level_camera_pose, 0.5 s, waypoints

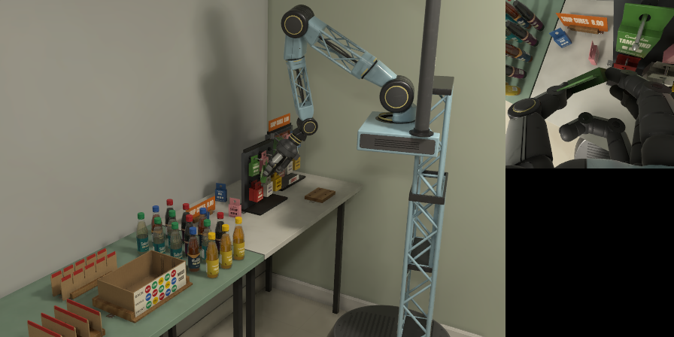R 75 875 2591, -61 79 -5, 28 27 92, 59, tips 0 -38 175, 30 32 178, 0 45 178, -30 -26 119. Base. Camera 1901, 0 31 95, 100 0 0
R519719898439579495528527592059t500500500i500500500m500500500r500500500 B500500500

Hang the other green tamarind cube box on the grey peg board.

R519718899440580496534529590056t500504504i500494500
